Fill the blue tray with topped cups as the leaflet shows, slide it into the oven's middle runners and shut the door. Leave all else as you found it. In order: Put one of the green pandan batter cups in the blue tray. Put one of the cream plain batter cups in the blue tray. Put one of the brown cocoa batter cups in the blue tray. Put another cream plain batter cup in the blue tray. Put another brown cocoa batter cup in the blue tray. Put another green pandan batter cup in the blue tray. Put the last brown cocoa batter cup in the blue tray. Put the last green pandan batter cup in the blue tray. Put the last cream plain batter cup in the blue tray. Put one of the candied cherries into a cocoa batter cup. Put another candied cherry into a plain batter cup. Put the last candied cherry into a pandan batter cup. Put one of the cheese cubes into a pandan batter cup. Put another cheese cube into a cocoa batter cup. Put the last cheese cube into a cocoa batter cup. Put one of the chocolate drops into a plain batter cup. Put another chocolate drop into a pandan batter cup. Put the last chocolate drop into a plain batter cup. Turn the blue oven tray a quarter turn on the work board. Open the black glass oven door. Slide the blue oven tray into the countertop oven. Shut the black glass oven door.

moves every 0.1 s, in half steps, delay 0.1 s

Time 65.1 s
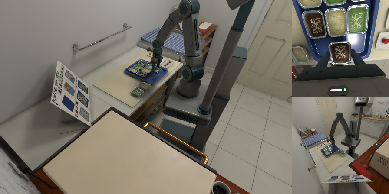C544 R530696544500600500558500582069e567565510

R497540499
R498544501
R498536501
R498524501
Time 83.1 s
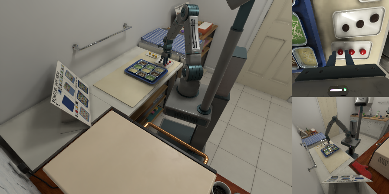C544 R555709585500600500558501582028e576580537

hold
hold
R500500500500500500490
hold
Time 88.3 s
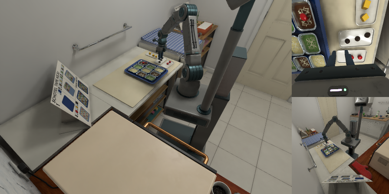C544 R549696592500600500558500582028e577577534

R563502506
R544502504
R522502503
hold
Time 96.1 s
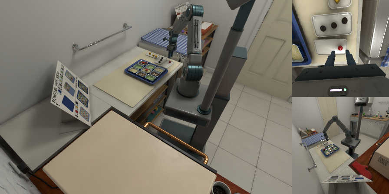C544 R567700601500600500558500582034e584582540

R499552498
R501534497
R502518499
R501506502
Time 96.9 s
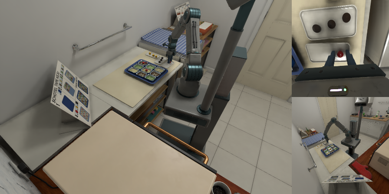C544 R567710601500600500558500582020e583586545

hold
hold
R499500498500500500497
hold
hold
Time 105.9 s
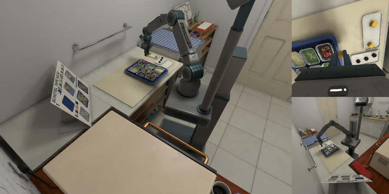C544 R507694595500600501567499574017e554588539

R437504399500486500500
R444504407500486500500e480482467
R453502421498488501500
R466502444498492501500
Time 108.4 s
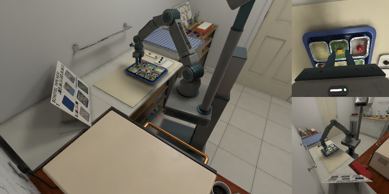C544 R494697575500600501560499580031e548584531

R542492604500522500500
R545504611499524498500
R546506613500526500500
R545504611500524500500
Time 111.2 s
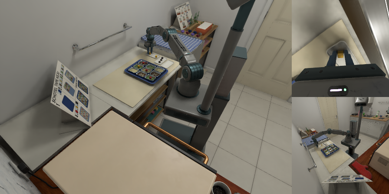C544 R519710640500600500590500544018e553628563

hold
hold
R500500500500500500497
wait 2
R500476500
R499448496
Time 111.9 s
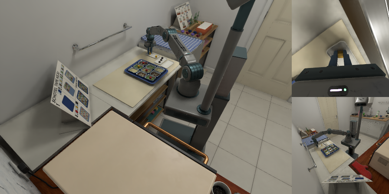C544 R519708640500600500590500545018e553627562

R496422482500496500500
R493416460500494500500e513416470
R485442425500490500500e515392452
R480478393500484500500
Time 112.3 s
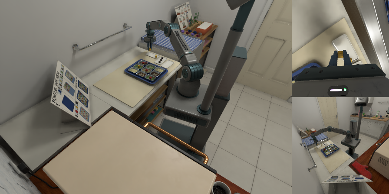C544 R518693631500600500587500548018e555610556

R474498378499482498500
R476502375499482498500
R476504377498482501500
R476504377498482501500
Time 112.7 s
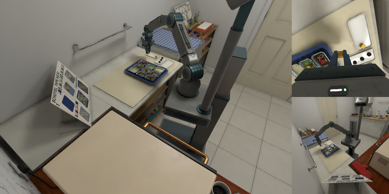C544 R512694605500600501580499560018e555591542

R474502378498482501500
R474502376498482501500
R476502377497482499500
R474504378499482498500
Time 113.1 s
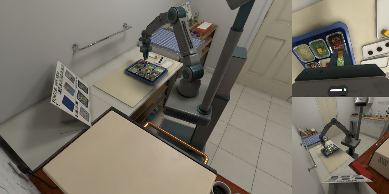C544 R507694578500600500571500570018e554580529

R474504376500482500500e495468449
R475502379498484501500e498472452
R479500391497486499500e493478456
R480502405499486498500
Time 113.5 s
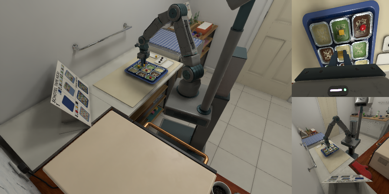C544 R502695553500600500562500578018e553574518

R483502427500488500500
R491502450498492501500
R496500476
R497500492
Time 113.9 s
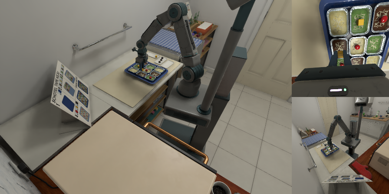C544 R500695541500600500557500582018e552572514

hold
hold
R501520502
R499542503
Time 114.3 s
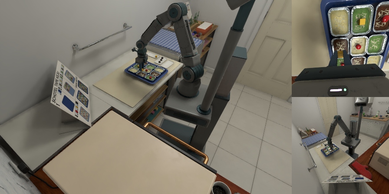C544 R500697541500600500557500582018e551573514

R499548503
R499540503
R500526500
R500514500
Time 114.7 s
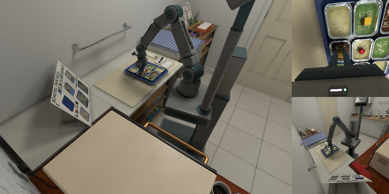C544 R499705542500600500557500582018e546577518

R500506500
R500502500500500500505
R500502500
hold
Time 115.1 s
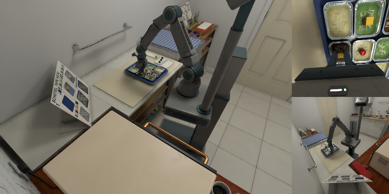C544 R499706542500600500557500582023e546577519

hold
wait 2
R500474500
R502450506500500500509
R516440533500494500500
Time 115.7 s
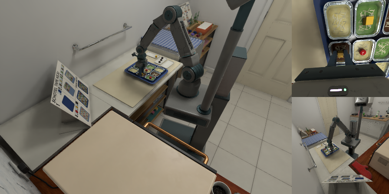C544 R499703542500600500557500582023e549575517

R529446564500486500500
R540468592500480500500
R547490606500476500500
R550504614500474500500
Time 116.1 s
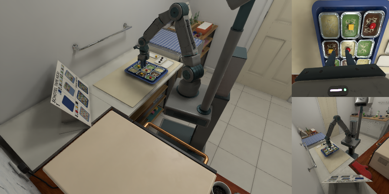C544 R506694557500600500547500588032e557574522

R551504616500474500500
R552504613500476500500e537532563
R550504614500476500500
R551504616500476500500
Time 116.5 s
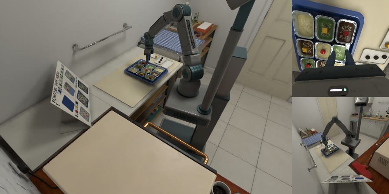C544 R517694582500600500530500595032e564581535

R550504614502476499500
R550504614502474499500
R549504612500474500500
R546504601501478502500
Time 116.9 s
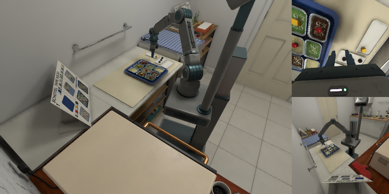C544 R527695607500600500511500599032e571591548

R538504586503482501500
R529502566502486499500
R520502546502490499500
R510500522
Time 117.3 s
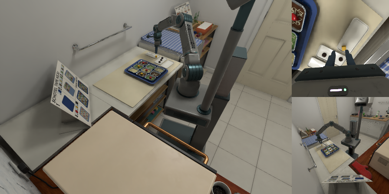C544 R535696624500600500499500600032e574600555

R502498506
R498500501500500500500
hold
hold
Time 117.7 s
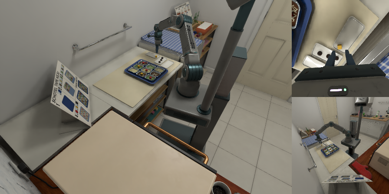C544 R536696626500600500498500600032e574601555

R496526495500496500500
R494552494499492498500
R494562496
R497552499500498500500
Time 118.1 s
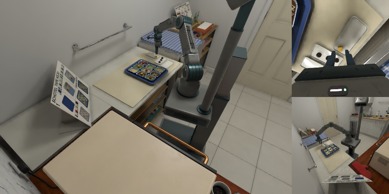C544 R535703625500600500494500600032e572604557

R501536497
R502520499
R500506500
hold
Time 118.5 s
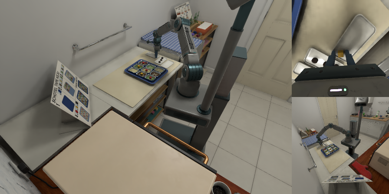C544 R535710625500600500494500600032e572607559

R500500500500500500484
hold
hold
hold
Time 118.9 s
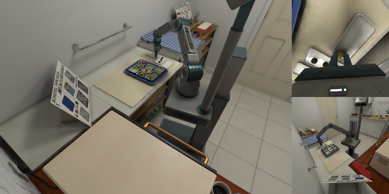C544 R535710625500600500494500600018e572607559

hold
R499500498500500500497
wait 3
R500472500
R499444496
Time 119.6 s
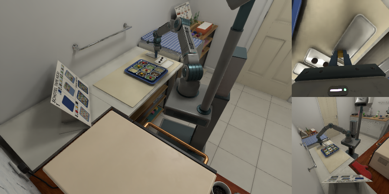C544 R535709624500600500494500600018e572606558

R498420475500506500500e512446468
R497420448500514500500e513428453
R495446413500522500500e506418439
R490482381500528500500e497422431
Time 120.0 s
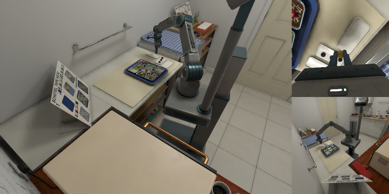C544 R534694617500600501501499600018e574591549

R488502367500532500500
R489504366500532500500
R490504368498532501500
R490504366498532501500
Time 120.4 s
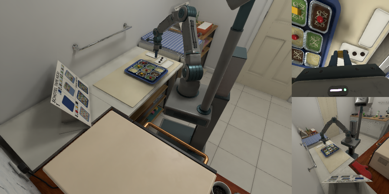C544 R532694589500600501524499597018e572577532

R490504366498532501500
R490502368498532501500
R490502381497530499500
R491504395499526498500
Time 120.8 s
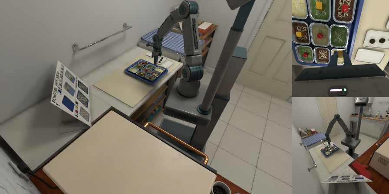C544 R530695560500600501546500589017e568568517

R493504420500518500500
R496500446498512501500
R497500473498506501500
hold
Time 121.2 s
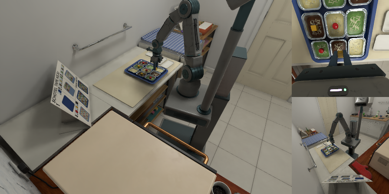C544 R529695545500600500557500582017e567566510

R500500500
hold
hold
hold
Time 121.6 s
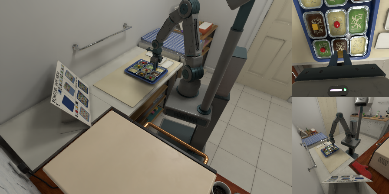C544 R529695545500600500557500582017e567566510

R500522500
R500542500
R500548500
R500540500
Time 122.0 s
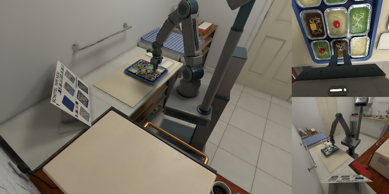C544 R529701545500600500557500582017e564569515

R499526498
R500514500
R500506500
R500504500500500500505
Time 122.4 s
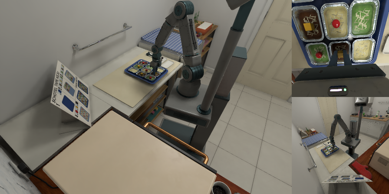C544 R529706545500600500557500582017e561570518

hold
hold
hold
hold
hold
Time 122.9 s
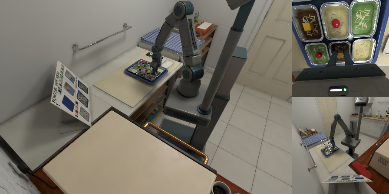C544 R529706545500600500557500582022e561571518

R500478500
R501456504500502500509
R507442527
R516446558500500500500e540488494
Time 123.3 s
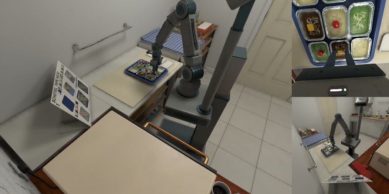C544 R530699547500600500558500582031e566567513

R522468588
R528492605
R528506611
R529508613
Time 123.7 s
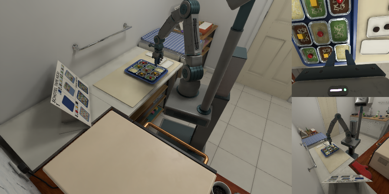C544 R535695568500600500557500582031e571570522

R528506611
R527506609
R525504595
R521504579
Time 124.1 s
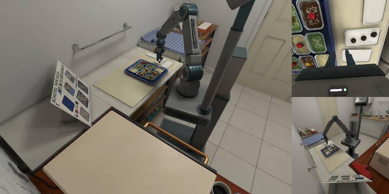C544 R540696591500600500557500582031e573578534

R514502559
R509502539
R505502520
R502500506
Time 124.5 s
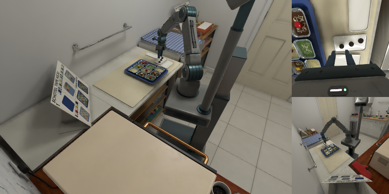C544 R542696600500600500557500582031e574582539

hold
hold
R500502500500508500503
R501506502500516500500
R501510502500524500500
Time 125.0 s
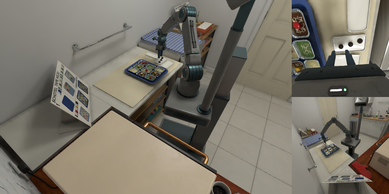C544 R543697600500600500561500579034e573583540

R498512501500530500500
R498512501500534500500
R499512503500534500500e491506505
R501512502500534500500e493506505
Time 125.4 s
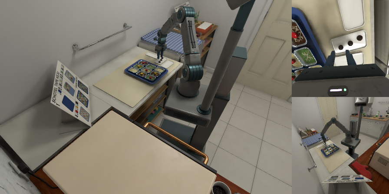C544 R542699600500600500577500564034e571584540

R500512500500534500500e489506504
R500512500501530497500e488506502
R501510502501528497500e488504502
R499508503500522500500e490504501
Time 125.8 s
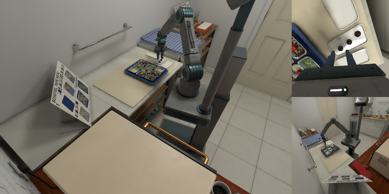C544 R542702601501600500590499544034e568585541

R498508501501514502500
R500526500500506500500
R502544499
R500538500500500500500
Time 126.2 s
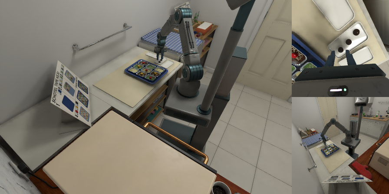C544 R542706601500600500594500535034e567588543

R500520500
R502506499
R500502500
R500500500
